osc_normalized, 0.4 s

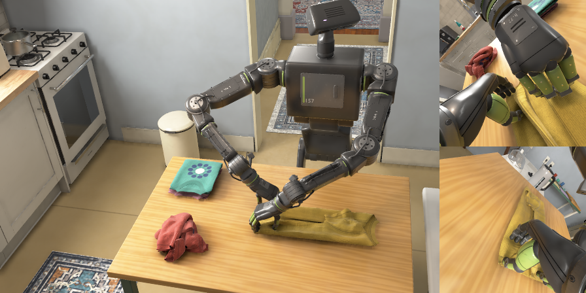R 393 -155 18, 0 0 -100, 0 100 0, 44, tips 15 17 125, 21 76 125, 4 76 125, -12 77 122, -28 79 109. L 502 -144 20, -2 -2 -100, -1 100 -2, 44, tips 15 -18 125, 21 -77 125, 4 -76 125, -12 -77 122, -27 -79 109. Base. Camera 1864 208 1352, -77 -28 -56, -29 95 -9

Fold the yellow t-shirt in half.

[0.006, 0.048, -0.003, 0.000, 0.000, 0.000, 0.41, 0.000, 0.016, 0.001, 0.000, -0.029, 0.000, 0.000, -0.028, -0.002, 0.000, -0.029, 0.000, 0.000, -0.019, 0.000, 0.001, 0.047, -0.005, 0.000, 0.000, 0.000, 0.42, 0.000, -0.014, 0.001, 0.000, 0.020, -0.002, 0.000, 0.030, 0.000, 0.000, 0.029, 0.000, 0.000, 0.019, 0.000, 0.000, 0.000, 0.000]
